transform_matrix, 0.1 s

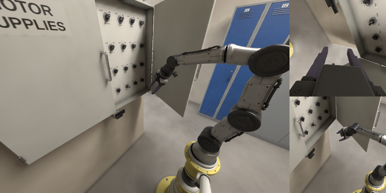R 389 -57 1146, 56 -9 -82, 67 -53 52, 50. Camera 57 430 1431, 55 -67 -51, -77 -63 0
matrix: 0.478 0.675 0.562 0.389 0.846 -0.525 -0.089 -0.057 0.235 0.519 -0.822 1.146; gripper: 0.050

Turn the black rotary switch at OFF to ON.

matrix: 0.572 0.467 0.674 0.438 0.703 -0.702 -0.111 -0.073 0.422 0.537 -0.730 1.118; gripper: 0.040
